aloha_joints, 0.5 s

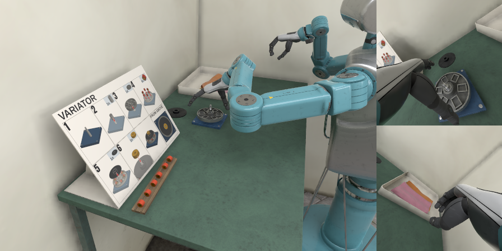R joints 72 30 -26 135 36 -112 42, 533 -170 204, 34 5 -94, 93 15 35, 24, tips 15 27 124, 21 66 125, 4 66 125. L joints 90 54 -70 117 45 -97 91, 580 274 71, 8 -6 -99, -83 -55 -3, 96, tips 14 19 121, 24 -133 108, 4 -139 114. Torso joints 161. Base. Camera -22 1084 565, 58 -64 -50, -74 -67 0
[1.570, 0.936, -1.221, 2.044, 0.791, -1.693, 1.581, 1.00, 0.014, 0.019, 0.121, 0.024, -0.133, 0.108, 0.004, -0.139, 0.114, 1.255, 0.524, -0.449, 2.364, 0.623, -1.952, 0.724, 0.25, 0.015, 0.027, 0.124, 0.021, 0.066, 0.125, 0.004, 0.066, 0.125, 0.161, 0.000, 0.000, 0.000]

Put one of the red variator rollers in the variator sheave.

[1.589, 0.973, -1.175, 2.039, 0.835, -1.750, 1.627, 1.00, 0.014, 0.019, 0.121, 0.024, -0.133, 0.108, 0.004, -0.139, 0.114, 1.256, 0.524, -0.449, 2.364, 0.623, -1.953, 0.724, 0.25, 0.015, 0.027, 0.124, 0.021, 0.066, 0.125, 0.004, 0.065, 0.125, 0.161, 0.000, 0.000, 0.000]
